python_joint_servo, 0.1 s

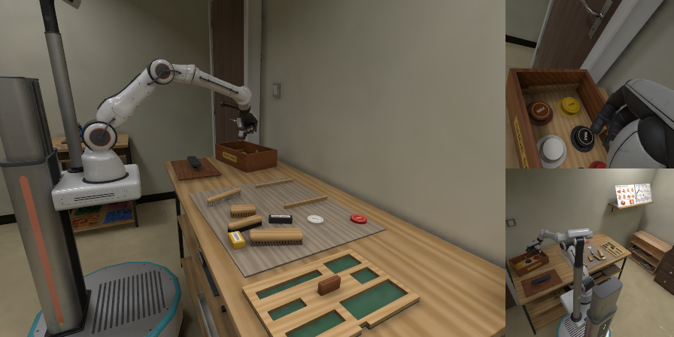R joints -7 40 69 21 60 -79, 764 216 162, -5 6 -100, 61 80 1, 35, tips 21 27 163, 22 105 164, 9 62 105, -14 57 94, -31 56 84. Torso joints 478. Base. Camera 197 -1178 440, 40 87 -29, 91 -41 1
arm.servo_j([-0.124, 0.691, 1.209, 0.375, 1.054, -1.384])
arm.gripper.move(0.035)
arm.move_thumb(0.021, 0.027, 0.163)
arm.move_index(0.022, 0.105, 0.164)
arm.move_middle(0.009, 0.062, 0.105)
arm.move_ring(-0.014, 0.057, 0.094)
arm.move_little(-0.031, 0.056, 0.084)
torso.move(0.478)
base.move(0.000, 0.000, 0.000)

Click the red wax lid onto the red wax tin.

arm.servo_j([-0.051, 0.657, 1.265, 0.365, 0.991, -1.384])
arm.gripper.move(0.036)
